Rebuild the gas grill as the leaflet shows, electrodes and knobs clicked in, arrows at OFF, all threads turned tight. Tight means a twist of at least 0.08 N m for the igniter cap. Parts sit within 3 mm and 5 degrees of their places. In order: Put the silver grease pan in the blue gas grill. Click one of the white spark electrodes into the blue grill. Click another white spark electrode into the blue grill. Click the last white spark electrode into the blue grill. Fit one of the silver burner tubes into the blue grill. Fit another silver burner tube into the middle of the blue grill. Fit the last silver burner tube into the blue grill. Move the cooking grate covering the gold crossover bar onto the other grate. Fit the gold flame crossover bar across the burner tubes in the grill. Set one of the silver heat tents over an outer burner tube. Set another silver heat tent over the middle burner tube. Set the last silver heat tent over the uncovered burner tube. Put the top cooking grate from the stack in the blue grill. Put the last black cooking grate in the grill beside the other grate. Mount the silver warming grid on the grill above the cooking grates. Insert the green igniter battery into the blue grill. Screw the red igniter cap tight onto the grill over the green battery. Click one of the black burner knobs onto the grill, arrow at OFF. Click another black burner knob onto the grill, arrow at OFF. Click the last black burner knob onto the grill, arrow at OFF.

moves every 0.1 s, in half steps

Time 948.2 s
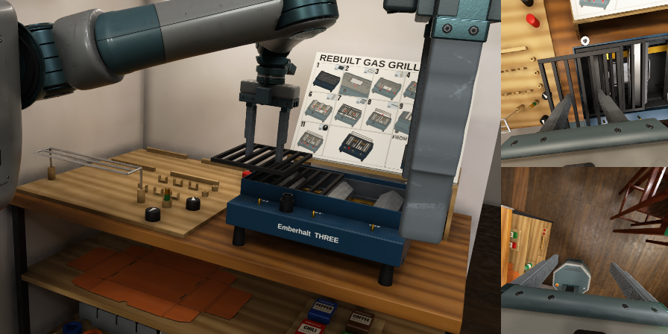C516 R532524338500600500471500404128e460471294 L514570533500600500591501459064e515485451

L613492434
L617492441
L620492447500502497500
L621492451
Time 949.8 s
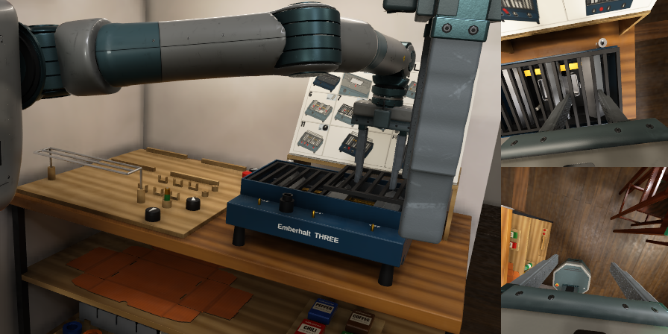C516 R532524338500600500471500404128e460471294 L572574511500600500591500458064e518499445

hold
hold
hold
L496490499
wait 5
L497504500500500500500
L497516500500500503500
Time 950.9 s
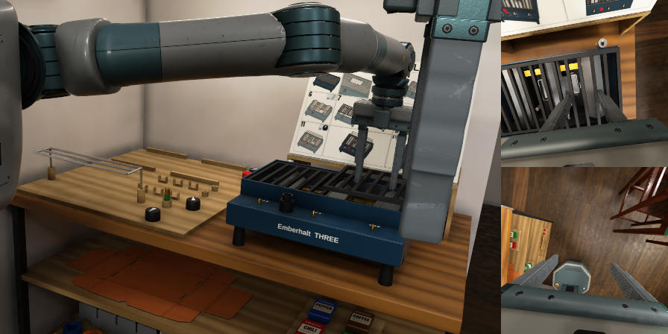C516 R532524338500600500471500404128e460471294 L572575512500600500591500458064e518499445

L497524500
L497520497
L497514497
L496508496
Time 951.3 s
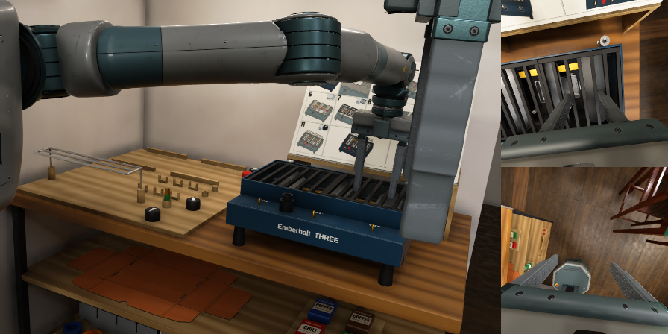C516 R532524338500600500471500404128e460471294 L572580512499600500591501458064e518502446

hold
L496496499
hold
hold
hold
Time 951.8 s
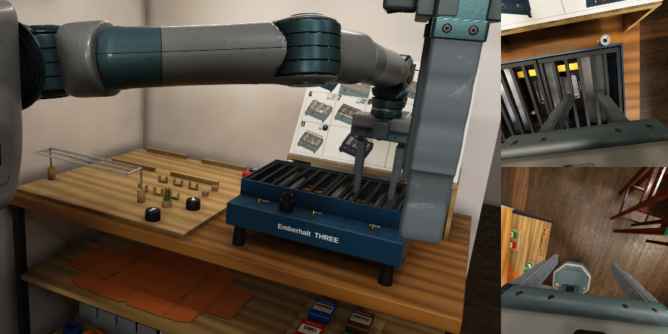C516 R532524338500600500471500404128e460471294 L572580512499600500591500458064e518503446

L496498499500500500510
L496498499500500500507
hold
hold
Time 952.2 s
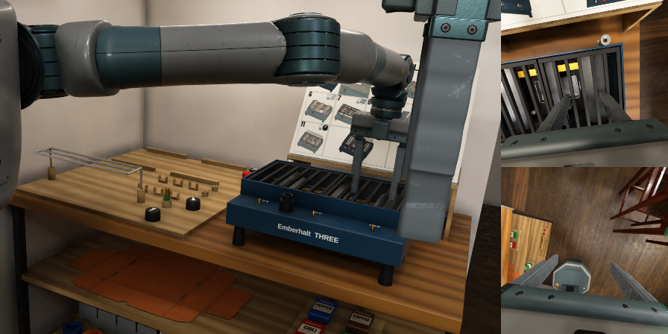C516 R532524338500600500471500404128e460471294 L572580512500600500591500458071e518503446

L499496499
L499486499
L493472499500498500500
L472464506500494500500
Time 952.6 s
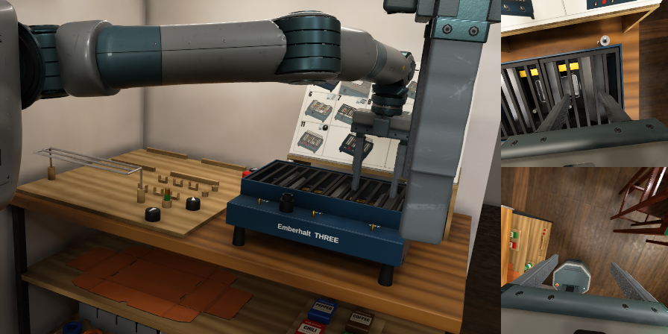C516 R532525338500600500471500404128e460471294 L571578512499600500591501459071e518502446

L445464513500488500500e491470483
L412474523500480500500
L388484527500474500500
L373494532500472500500
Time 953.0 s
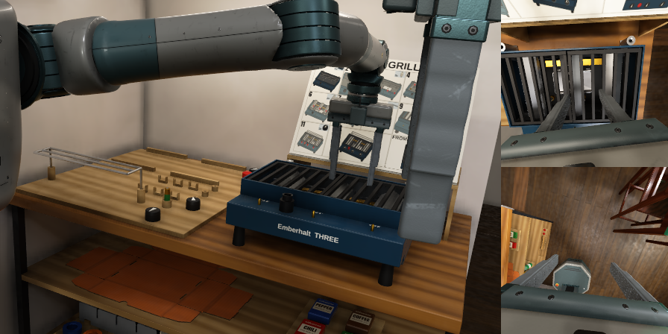C516 R532524338500600500471500404128e460471294 L557574516500600500595500470071e517496442

L367496532501470501500
L364498535501468501500
L364496535501466501500
L364498535500466503500
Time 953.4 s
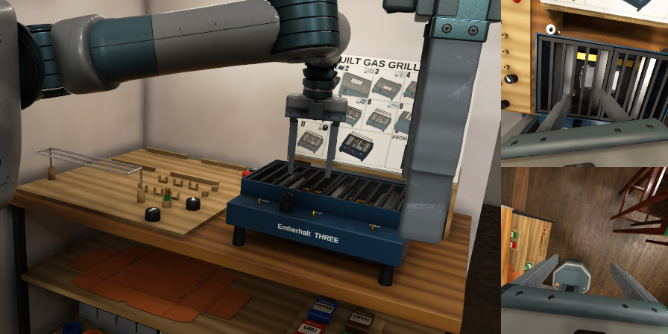C516 R532524338500600500471500404128e460471294 L534574522500600500599500489071e516493440

L366498536500464503500e500484520
L366498536500464503500e502484527
L364498535500462500500e503488537
L364498535500462500500
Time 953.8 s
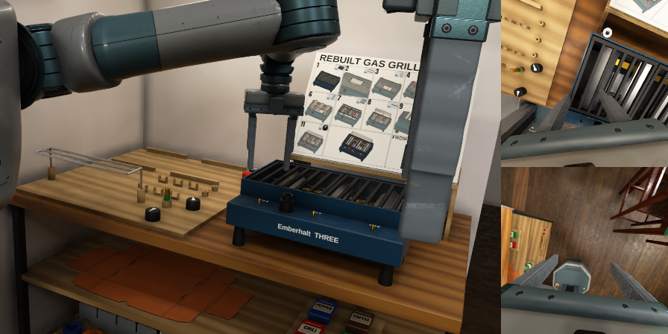C516 R532524338500600500471500404128e460471294 L511574528501600500599499511071e516490445

L364498535501460501505
L367498535500460503500
L366498533500460503500
L366498533499462501500
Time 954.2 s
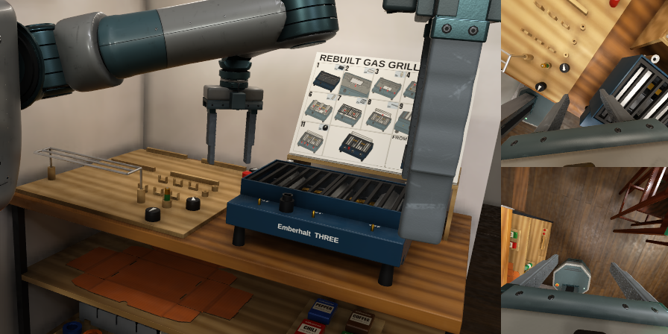C516 R532524338500600500471500404128e460471294 L488574534500600500594500534076e517489456

L364498535500462500500
L364498535501462501500e492490599
L364498535501460501500
L366496533500462503500
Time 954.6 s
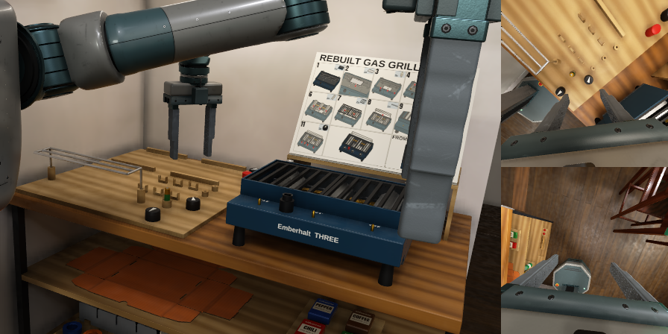C516 R532524338500600500471500404128e460471295 L465574541501600500583499555076e515486474

L366498533499462501500
L367498535501462501500
L366498533501464501500
L367498532501466501500
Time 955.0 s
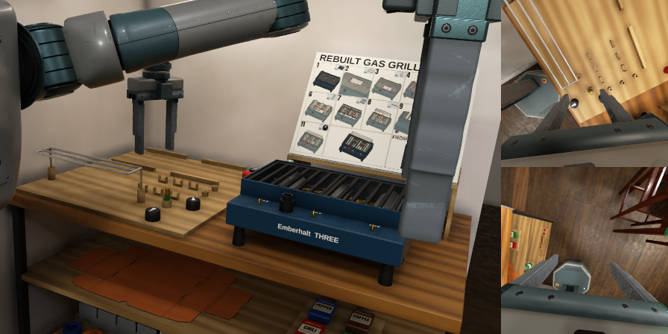C516 R532524338500600500471500404128e460471294 L443574547501600500569500572076e510486497

L366498530500466500500
L366498533500466500500
L366498533501468501500
L369498533500470503500
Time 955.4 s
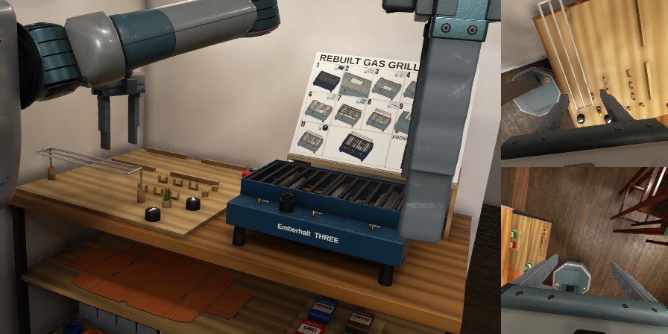C516 R532524338500600500471500404128e460471294 L420574553501600500553500585076e497487522

L376498529500474503500
L393502526501478501500
L414506519501482501500
L446516512
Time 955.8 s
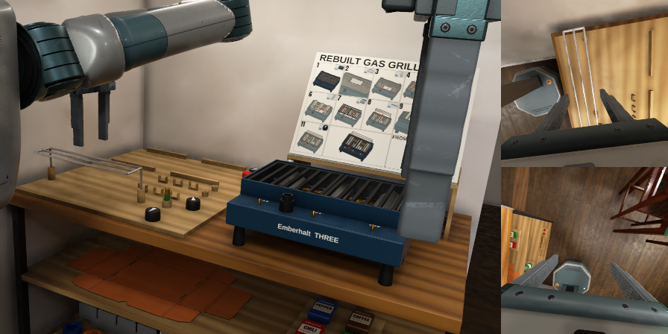C516 R532524338500600500471500404128e460471294 L402575558500600500542500591076e484492539

L473520504500494500500
L492516500
hold
hold
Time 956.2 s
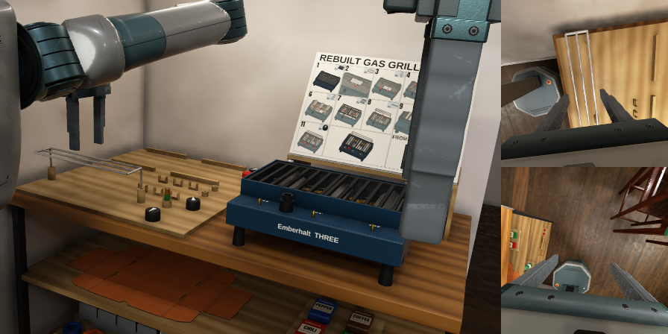C516 R532524338500600500471500404128e460471295 L401578558500600500540500592076e481493542

hold
hold
hold
L497500500
hold
hold
L499500499
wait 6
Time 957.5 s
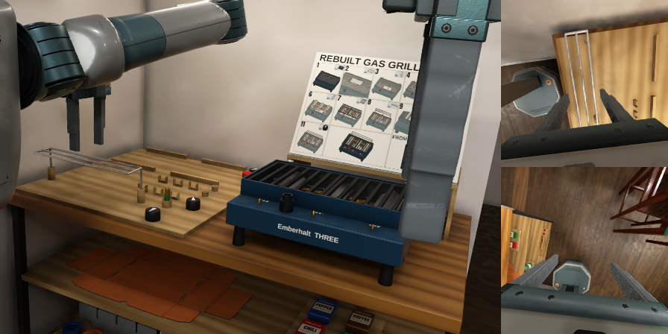C516 R532524338500600500471500404128e460471295 L401578558500600500540500592076e481493542

L501512496504502499500
L504528493506504497500
L504540493506504497500
L501544496504502499500
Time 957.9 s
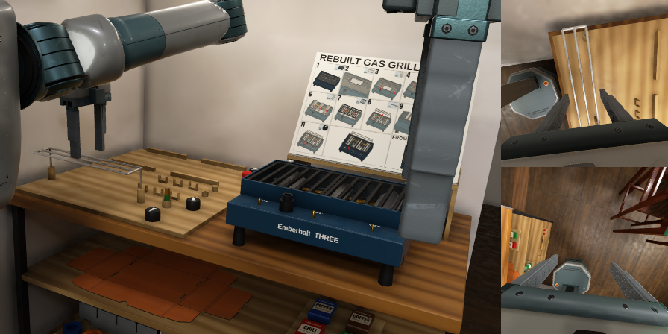C516 R532524338500600500471500404128e460471295 L402583558501600503542497591076e481493542

L500538497
L499530499
hold
hold
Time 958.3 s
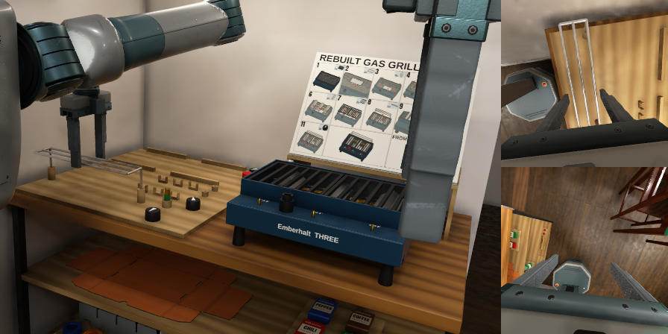C516 R532524338500600500471500404128e460471295 L402588557501600503542496591076e480494543

hold
L496500499500500500460
L497500500500500500460
L497500500500500500460
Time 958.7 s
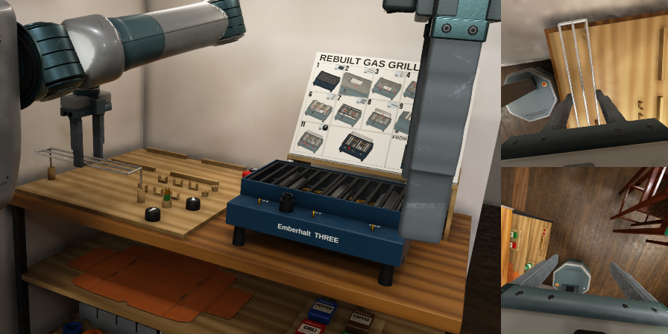C516 R532524338500600500471500404128e460471295 L402588558501600503542496591059e480494543

L497498497500500500490
L497498497500500500490
L497498497500500500490
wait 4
L497486497
L497472497
L497450497
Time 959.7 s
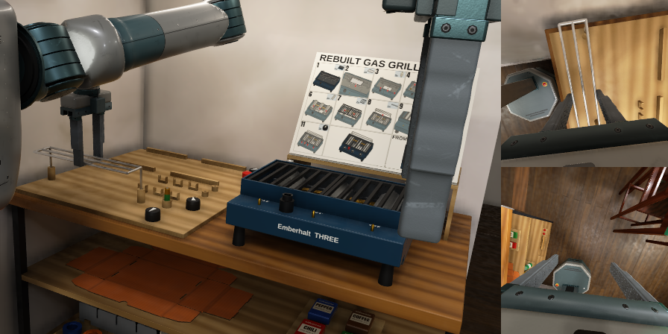C516 R532524339500600500471500404128e460471294 L402587558501600503542497591059e480494543

L497434497
L503410497
L511390497
L533378496
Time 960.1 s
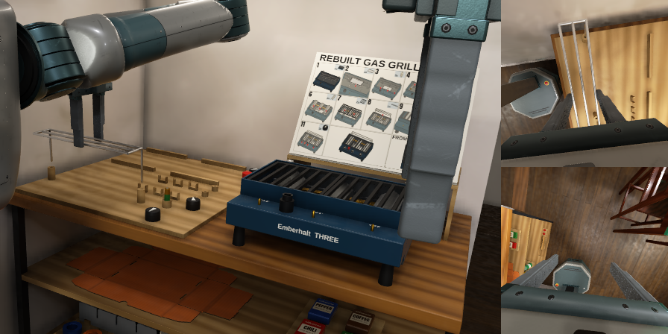C516 R532524338500600500471500404128e460471294 L403573557501600503542496591059e483491539

L555382493
L583398490
L606418487
L622440485
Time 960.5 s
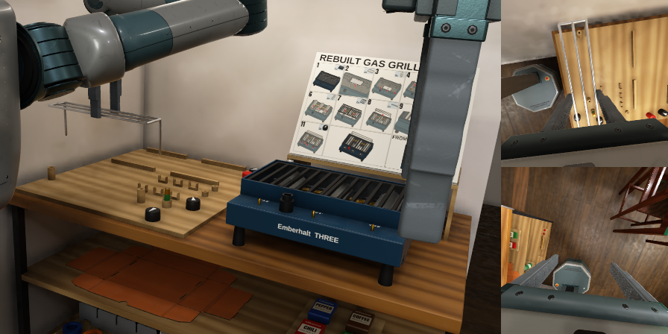C516 R532524338500600500471500404128e460471295 L416555556501600503542497591059e494486526

L630460485
L633476485499502499500
L636488485
L637494484499500499500
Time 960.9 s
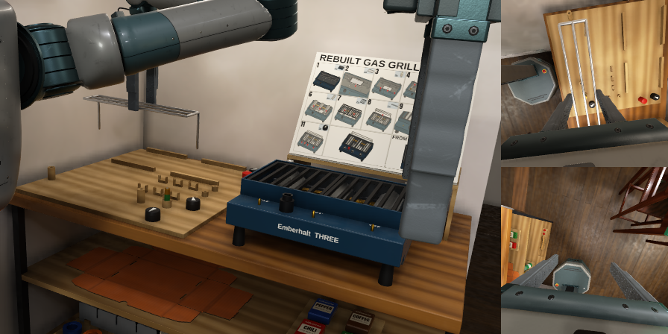C516 R532524338500600500471500404128e460471295 L439550554500600503542497591059e507488504

L637496484499500499500
L637496484
L637498484
L637498484e524514399
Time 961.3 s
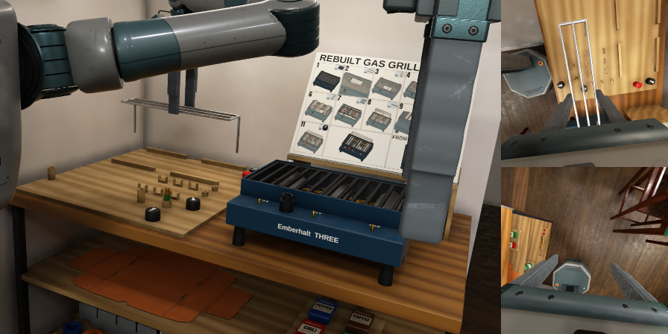C516 R532524338500600500471500404128e460471294 L463549551500600502542498591059e515494485

L637498484e516496398
L637496484499500499500e511496412
L639496485
L639496485
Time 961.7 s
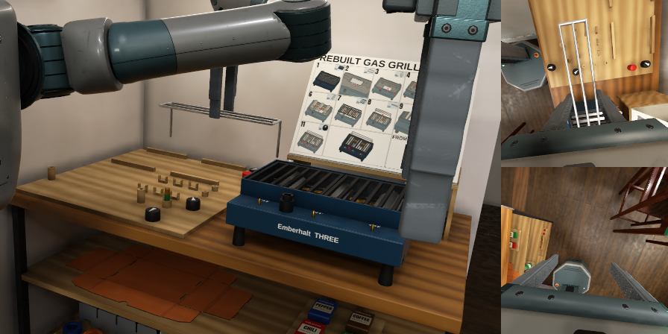C516 R532524338500600500471500404128e460471294 L487549548499600501542499591059e518495470

L639498485e503498443
L639496485e497480452
L639494485e497482463
L639494485499500496500
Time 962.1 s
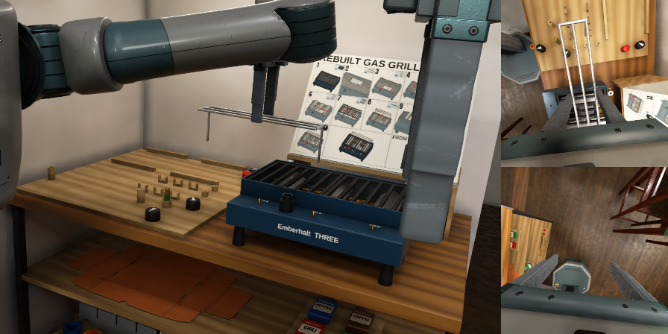C516 R532524338500600500471500404128e460471294 L512550545499600501542500591059e518494461

L639494485
L639496485
L639496485
L634496487
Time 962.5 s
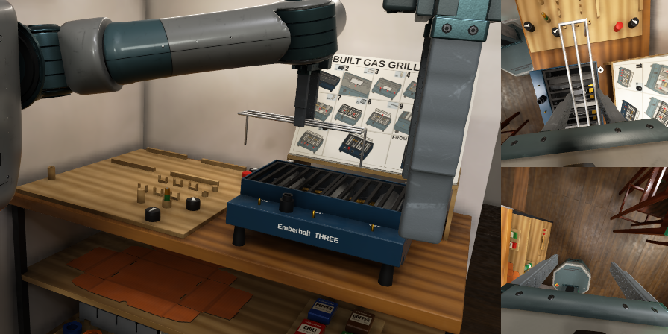C516 R532524338500600500471500404128e460471294 L536550542499600500541500591059e518495461

L627496488
L612498490
L590504491
L557512494
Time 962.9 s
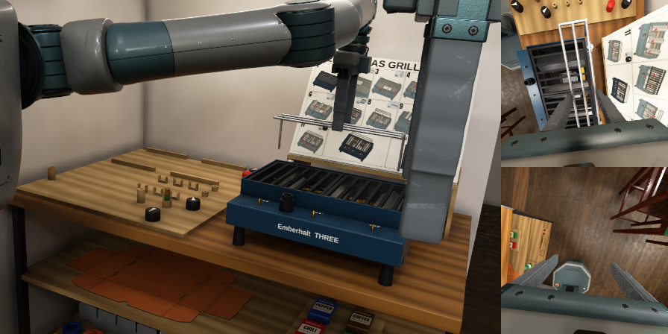C516 R532524338500600500471500404128e460471294 L557550540499600500541500591059e518496465

L524518498
L506512500499500499500
hold
L497498500
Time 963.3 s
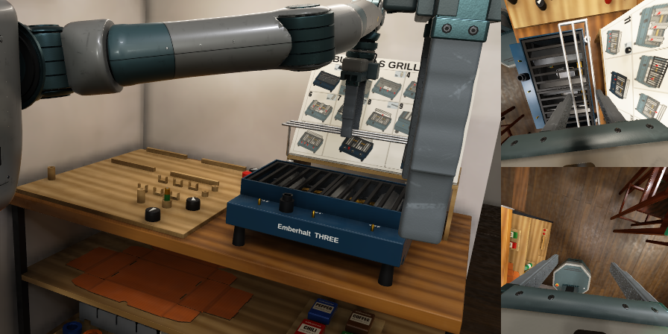C516 R532524338500600500471500404128e460471294 L561553540500600500541500591059e519498467

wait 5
L496494499
hold
hold
hold
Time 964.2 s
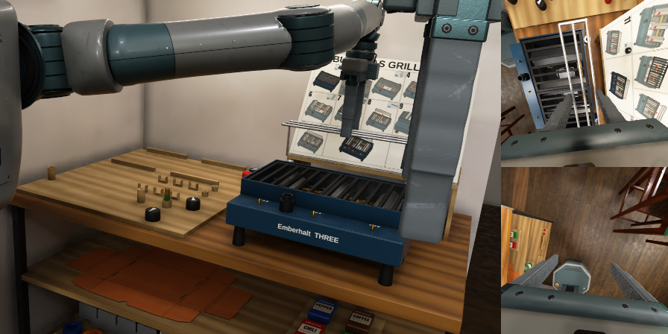C516 R532524338500600500471500404128e460471294 L560553540500600500542500591059e519498467

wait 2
L497496500
L497500503503502500500
L499504504
L499506504
L499508501
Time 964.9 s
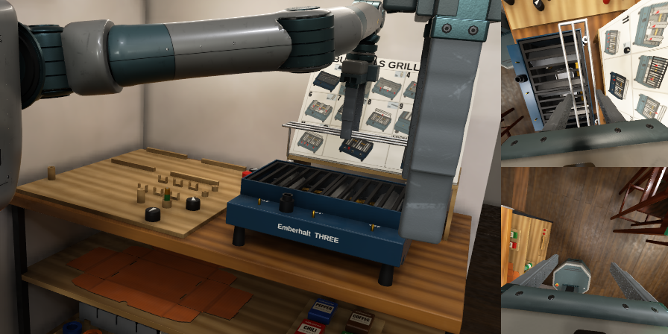C516 R532524338500600500471500404128e460471294 L561555541500600501542499591059e519499467

L497510500
L496510499
L496508499
L496508499
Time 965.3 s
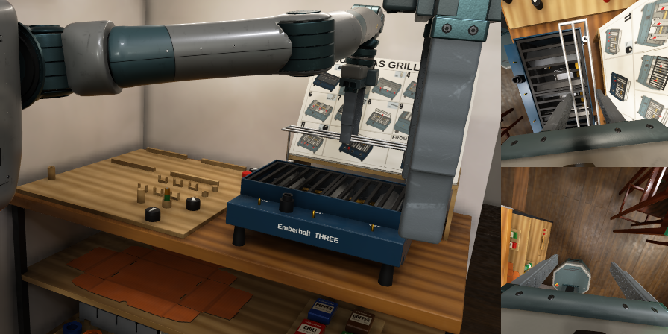C516 R532524338500600500471500404128e460471294 L561557541500600501542499591059e519500467

L497508497
L499512499
L497496500500500500500
hold
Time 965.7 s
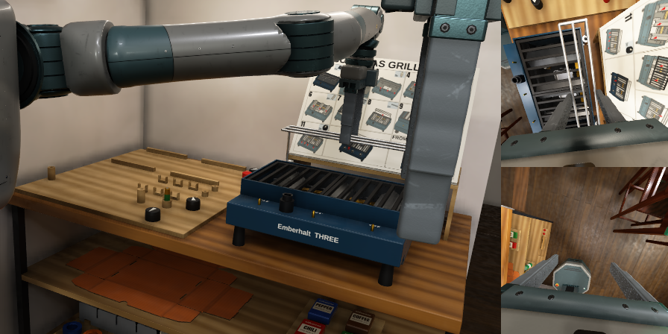C516 R532524338500600500471500404128e460471294 L560557541500600502542498591059e519501466

L499496501
hold
hold
hold
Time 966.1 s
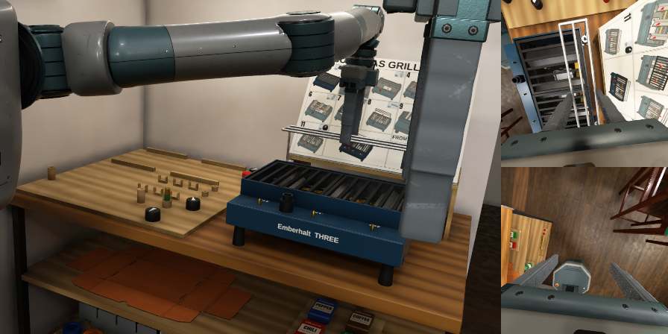C516 R532524338500600500471500404128e460471294 L561557541500600501542499591059e519500467

L497488497
L497482497499498501500
L497474497
L496474499
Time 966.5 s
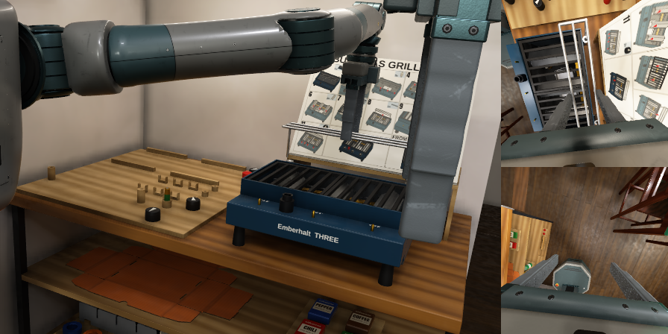C516 R532524338500600500471500404128e460471294 L561555541499600501542500591059e519499467

hold
hold
hold
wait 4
L497498497
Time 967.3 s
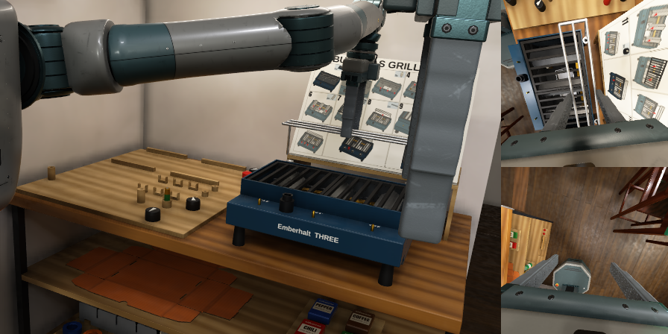C516 R532524338500600500471500404128e460471294 L561553541499600501541500591059e519498468

L497502497
L499506499
L497508500
L497508500
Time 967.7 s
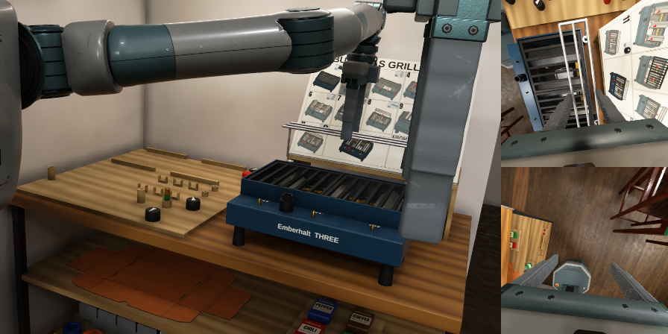C516 R532524338500600500471500404128e460471294 L561555541499600501542500591059e519499468

L496508499
L496508499
L497508497
L497508497
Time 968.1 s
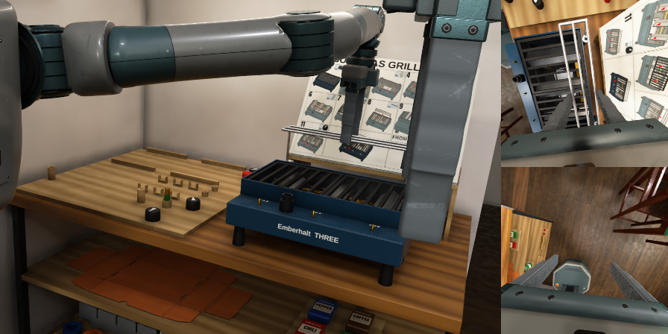C516 R532524338500600500471500404128e460471294 L561557541499600501541499591059e519500467

L497510497
L497514497
L499496499
hold
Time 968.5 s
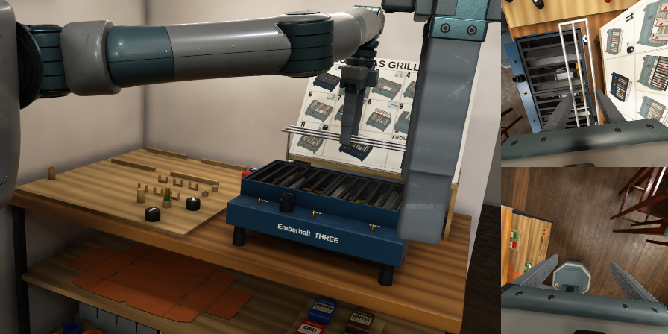C516 R532524338500600500471500404128e460471294 L561557541499600501541499591059e519501467

L499494501
hold
hold
hold
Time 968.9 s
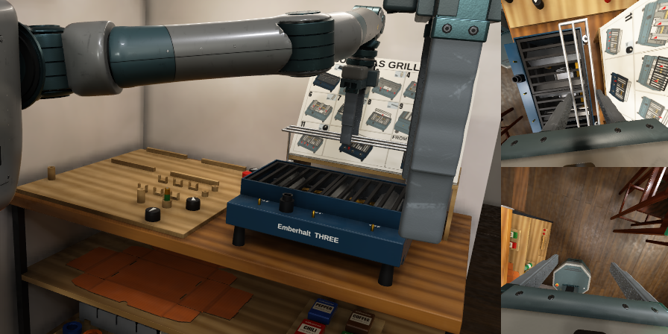C516 R532524338500600500471500404128e460471294 L561557541499600501541500591059e519500467

L496486499
L496480499500502500500
L496474499
L497474497
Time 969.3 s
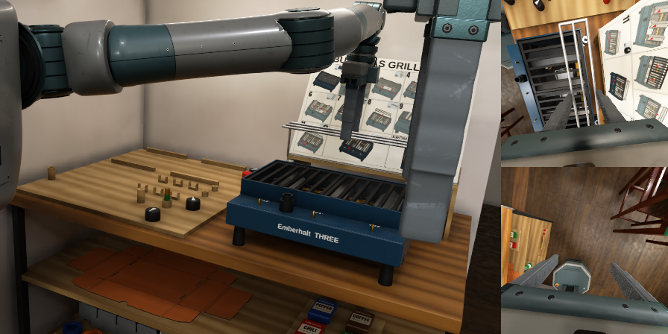C516 R532524338500600500471500404128e460471294 L561555541499600501542500591059e519499468

hold
hold
L497494500
hold
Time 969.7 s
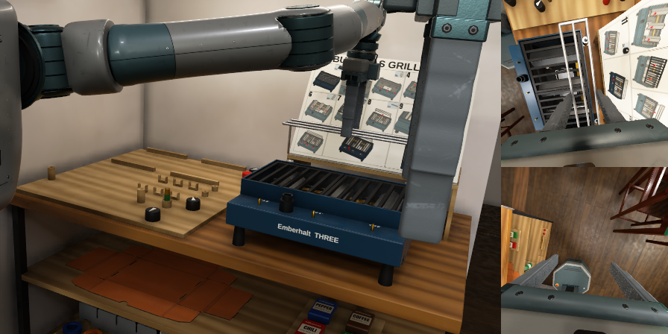C516 R532524338500600500471500404128e460471294 L561553541499600501542500591059e519498468

hold
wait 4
L497498497
L497502497500498500500
L497506497
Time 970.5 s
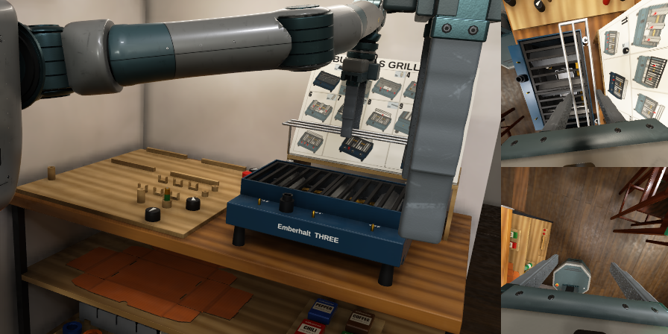C516 R532524338500600500471500404128e460471294 L561554541499600500542500591059e519498468

L499508499
L499510499
L497510500
L496508499
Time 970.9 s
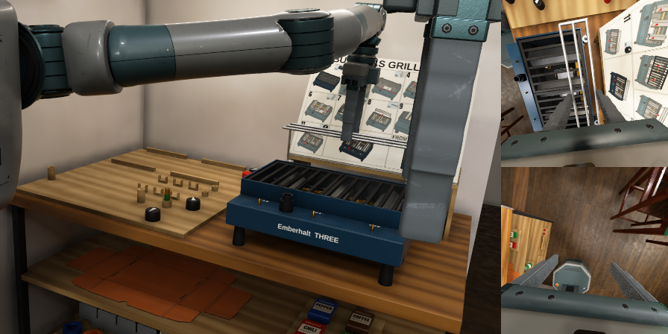C516 R532524338500600500471500404128e460471294 L561556541499600500541500591059e519500468

L496508499
L497508497
L497508497
L496512499
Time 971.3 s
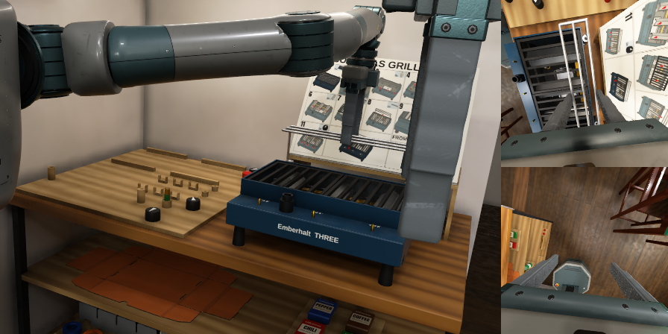C516 R532524338500600500471500404128e460471294 L561557541499600501541499591059e519501467

L497516500
L499496501
L500494503500500500500
hold
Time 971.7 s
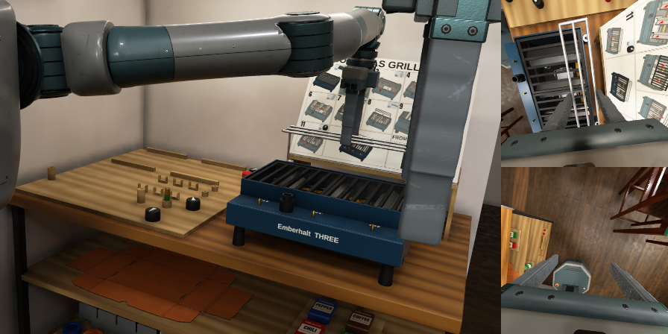C516 R532525338500600500471500404128e460471294 L561558541499600501541500591059e519501468

hold
hold
hold
L496490499
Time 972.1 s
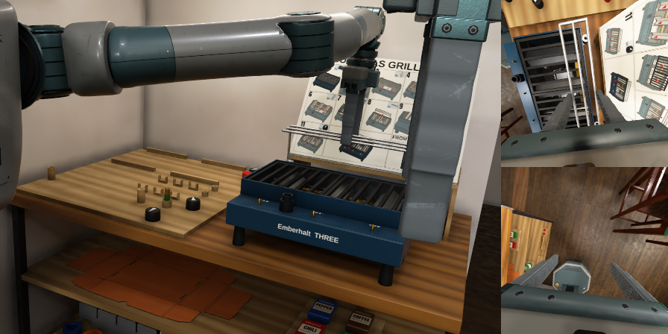C516 R532524338500600500471500404128e460471294 L561557541499600501541500591059e519501467

L496486499499500501500
L499484496496500501500
L500486494492500503500
L503488494492500503500
